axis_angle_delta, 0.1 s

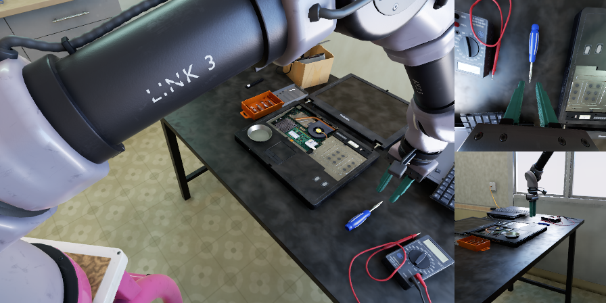R 609 -687 58, 0 0 -100, 76 65 0, 24. Camera 197 -368 618, 67 11 -74, 13 -99 -3

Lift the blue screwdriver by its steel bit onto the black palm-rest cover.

position: 0.0 -0.1 0.0; rotation: -0.86 -0.25 0.44 0.3
